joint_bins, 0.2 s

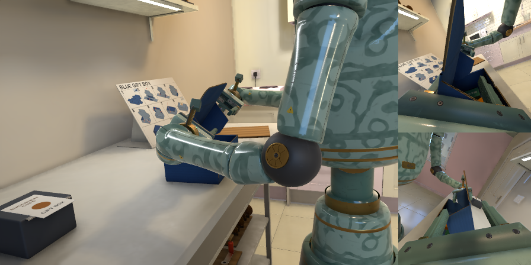R joints 12 25 -6 91 149 -106 90, 391 -146 1043, -6 100 -1, 76 5 65, 77. L joints 10 19 -23 94 130 -74 77, 386 20 1007, 7 -100 1, -80 -6 -60, 65. Torso joints 431. Base. Camera 33 823 1173, 41 -89 -21, -91 -40 -8

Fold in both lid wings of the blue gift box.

132 133 136 151 130 132 132 165 128 128 128 128 128 128 128 147 128 128 128 128
